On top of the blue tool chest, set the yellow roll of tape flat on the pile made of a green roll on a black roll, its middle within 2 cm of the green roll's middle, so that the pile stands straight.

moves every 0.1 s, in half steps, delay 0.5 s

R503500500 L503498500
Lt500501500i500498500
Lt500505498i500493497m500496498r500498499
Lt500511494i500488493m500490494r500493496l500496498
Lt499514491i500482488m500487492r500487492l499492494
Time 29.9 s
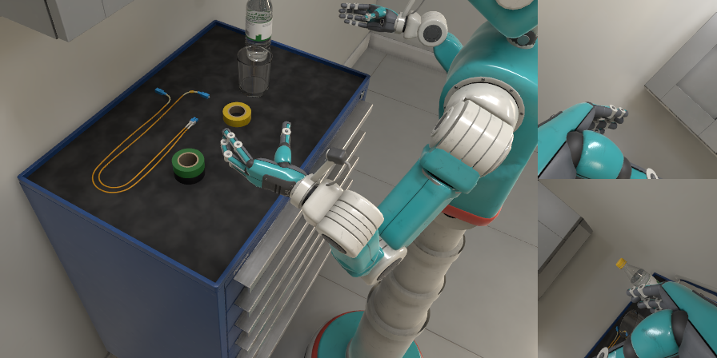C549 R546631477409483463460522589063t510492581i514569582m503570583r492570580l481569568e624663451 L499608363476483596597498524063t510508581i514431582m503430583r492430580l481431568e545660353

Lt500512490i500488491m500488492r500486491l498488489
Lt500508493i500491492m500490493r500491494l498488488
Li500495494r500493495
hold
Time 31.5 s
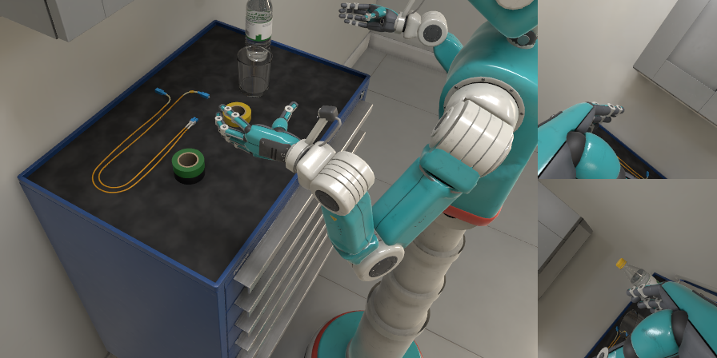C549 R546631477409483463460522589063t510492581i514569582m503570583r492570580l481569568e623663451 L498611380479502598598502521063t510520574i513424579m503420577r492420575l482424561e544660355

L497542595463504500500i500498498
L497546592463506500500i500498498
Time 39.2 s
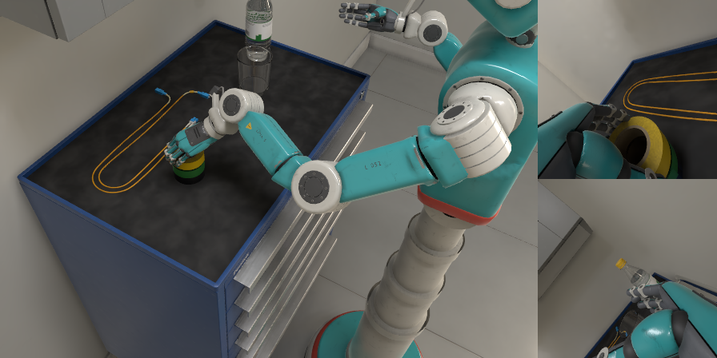C549 R546631477409483463460522589063t510492581i514569582m503570583r492570580l481569568e624663451 L465670413477593527589509546054t510504582i514441583m503438583r492440580l482444573e526646372

Lt500487502i499510500m500504500r500502500
L501498499t499500500i500500501m500500501r500500501
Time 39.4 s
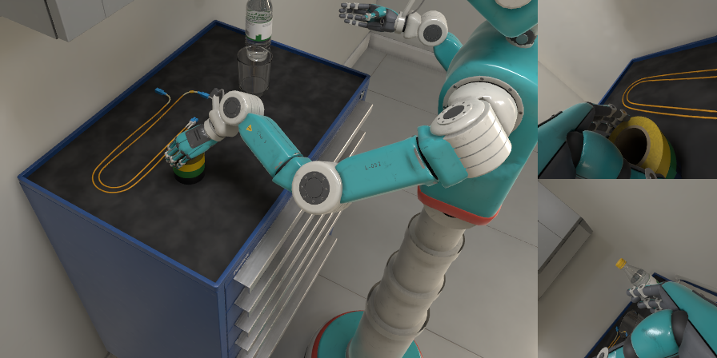C549 R546631477409483463460522589063t510492581i514569582m503570583r492570580l481569568e624663451 L465671413477593527589509546054t510504582i514441583m503438583r492440580l482444573e526646372

L501496499t500502500i500498500m500498500r500498500l500499500
L503492497t500503499i500496500m500496500r500496500l500497499e494492497
L503480497t501507496i500488497m500488497r500486497l500488495
L506466497501500501500t501514492i500480492m500483494r500482494l500483491
L511452494t498511494i500484493m500486494
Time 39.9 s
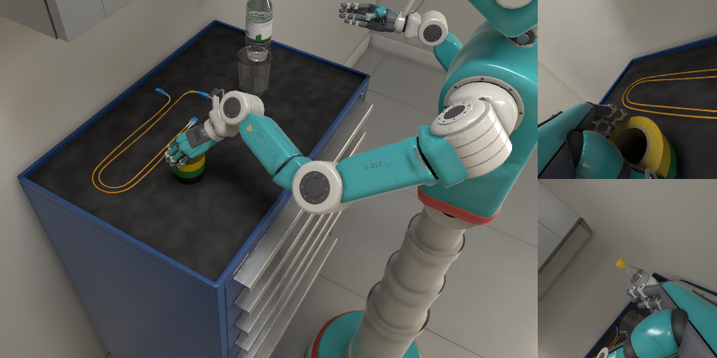C549 R546631477409483463460522589063t510492581i514569582m503570583r492570580l481569568e624663451 L465671413477593527589509546055t510505582i514441583m503438583r492440580l482444573e526646372

L519442490500500503500t499506497i500492495m500493496r500492496l499489492
L528442486501500504500t500500499m500498498
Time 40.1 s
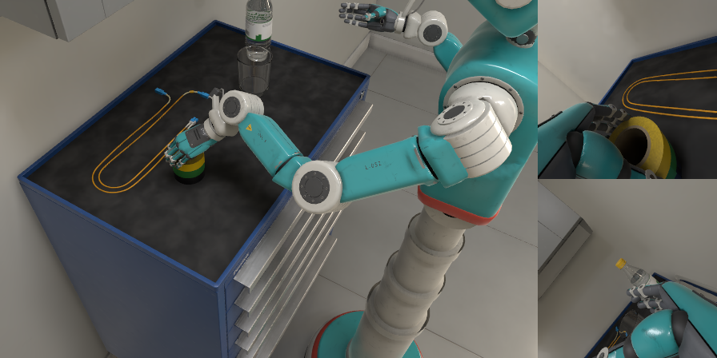C549 R546631477409483463460522589063t510492581i514569582m503570583r492570580l481569568e624663451 L465671413477593527589509546059t509507581i514439583m503437583r492439581l482443572e526646372

L540450484t501499500
L543462481501500504500
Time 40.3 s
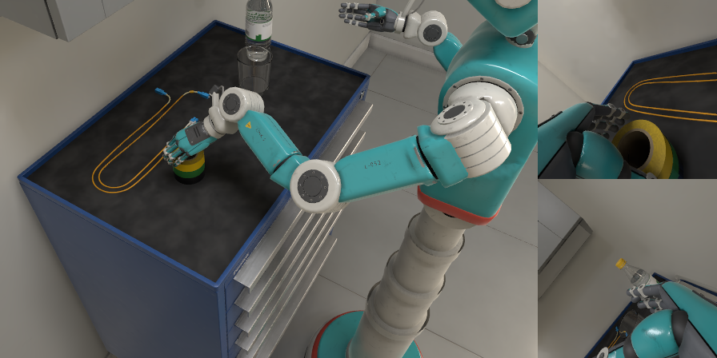C549 R546631477409483463460522589063t510492581i514569582m503570583r492570580l481569568e624663451 L465668413477593527589509546063t510510580i514432582m503430582r492431580l482436570e526645372

L540474481
L533484485503500503500
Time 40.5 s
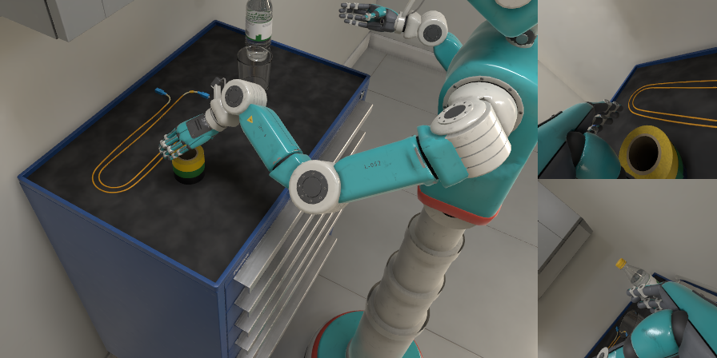C549 R546631477409483463460522589063t510492581i514569582m503570583r492570580l481569568e624663451 L466663413476593528588509546063t509519575i514421577m503421578r492421575l482427564e525644371

L526490489
L516494493
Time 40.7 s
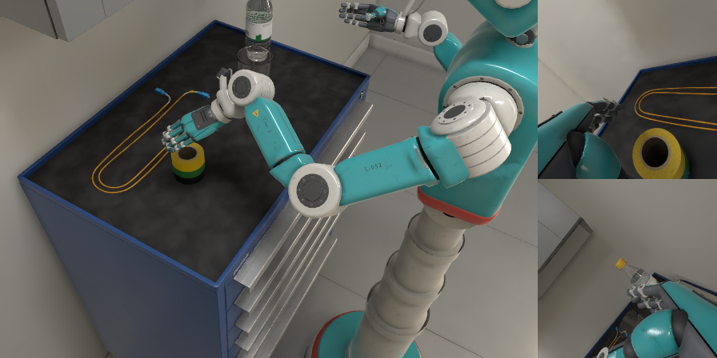C549 R546631477409483463460522589063t510492581i514569582m503570583r492570580l481569568e624663451 L469657411474592528588510546063t509518576i514421576m503420577r492420575l481423561e525644369

hold
hold
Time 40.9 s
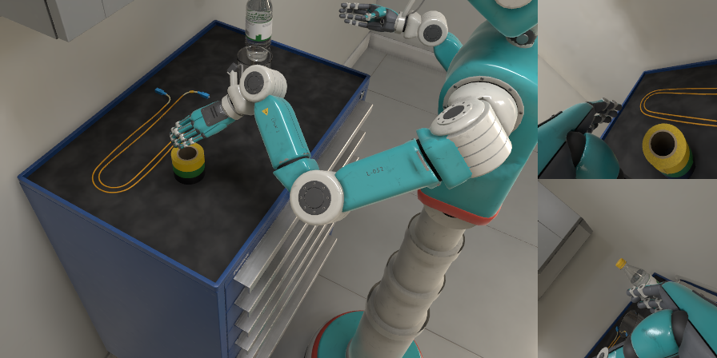C549 R546631477409483463460522589063t510492581i514569582m503570583r492570580l481569568e624663451 L474653409473592529588512546063t510518575i514421576m503420577r492420575l481422560e525644366

hold
hold
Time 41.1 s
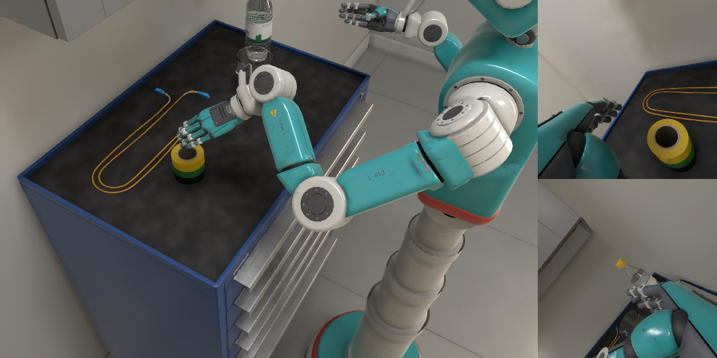C549 R546631477409483463460522589063t510492581i514569582m503570583r492570580l481569568e624663451 L477652408472591529588512546063t510518575i514421576m503420577r492420575l481422560e526645364

hold
hold
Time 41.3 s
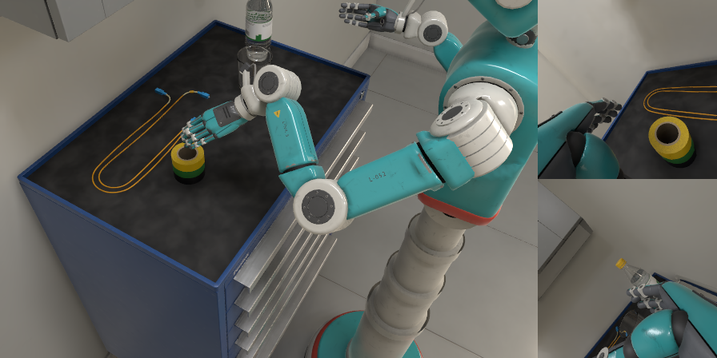C549 R546631477409483463460522589063t510492581i514569582m503570583r492570580l481569568e624663451 L478652408472591530588512546063t510518575i514421576m503420577r492420575l481422560e526646363

hold
hold
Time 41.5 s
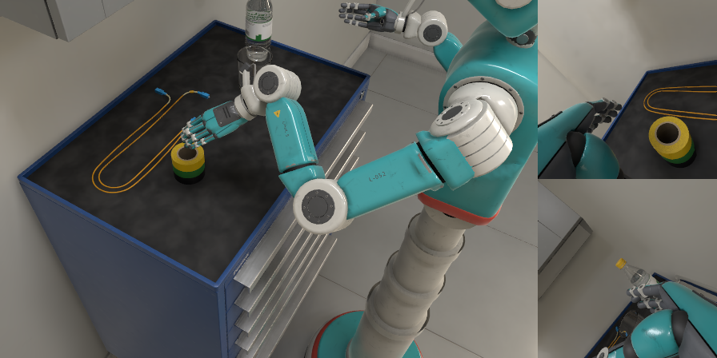C549 R546631477409483463460522589063t510492581i514569582m503570583r492570580l481569568e624663451 L478652408472591530588512546063t510518575i514421576m503420577r492420575l481422560e526646363

hold
hold
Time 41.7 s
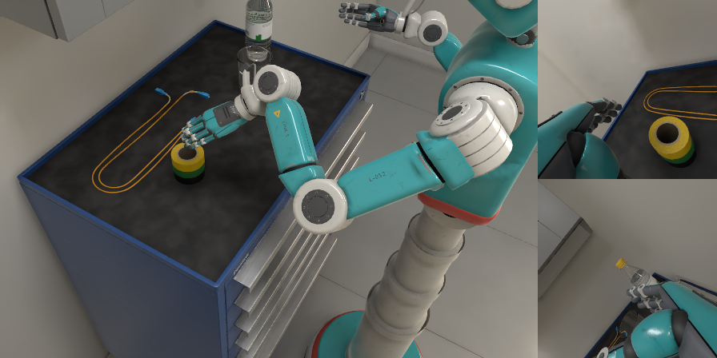C549 R546631477409483463460522589063t510492581i514569582m503570583r492570580l481569568e624663451 L478652408472591530588512546063t510518575i514421576m503420577r492420575l481422560e526646363

hold
hold
